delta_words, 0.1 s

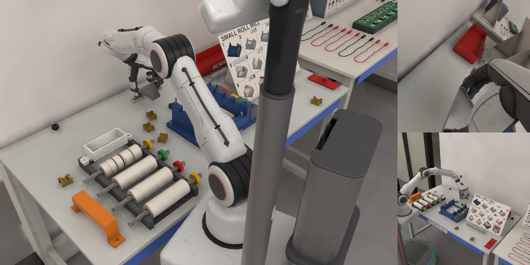R -213 879 1383, -1 100 1, 70 0 72, 80, tips 21 15 177, 34 120 178, 9 112 178, -14 58 84, -30 58 76. Base. Camera 1762, 0 63 78, 100 0 0

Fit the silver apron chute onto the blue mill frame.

R right 36 up 38 near 23 tipaway 0 close 15t502532496i499484499m500485496r499501497l500501498 B500500500
